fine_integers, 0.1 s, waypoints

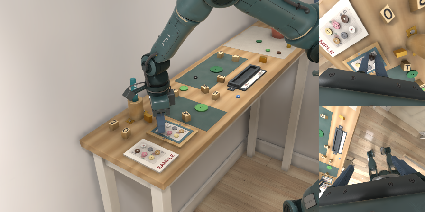R 347 63 1177, 0 0 -100, 0 -100 0, 110. L 119 628 906, 1 -1 -100, 99 11 0, 19. Base. Camera -729 616 1508, 85 1 -53, -2 -100 -6
34656,6321,117718,-31410,2,-1,11000,11907,62811,90588,20829,23377,-57,1861,0,0,0

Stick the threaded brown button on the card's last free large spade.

34648,6299,117717,-31408,0,-2,11000,11457,62270,95321,20885,23248,-106,1861,-29,29,2
